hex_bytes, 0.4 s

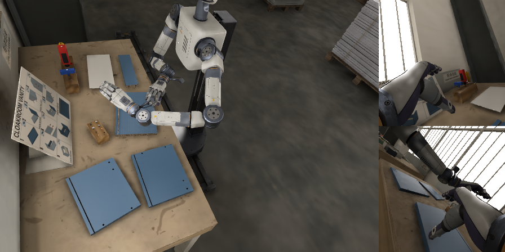R -34 941 916, -19 76 -62, -22 -64 -73, 96, tips 15 -12 123, 21 106 124, 4 106 125, -13 107 122, -28 104 102. L -244 835 862, -61 44 66, 57 82 -3, 96, tips 15 12 123, 21 -106 124, 4 -106 125, -13 -107 122, -28 -104 102. Base. Camera 1888, 13 76 63, 99 -16 0

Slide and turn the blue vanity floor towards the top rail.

7FE7FF8058067F37F70008008008008008008008008008008008008008008008007D6906A126098F9AF3000800800800800800800800800800800800800800800800800800800
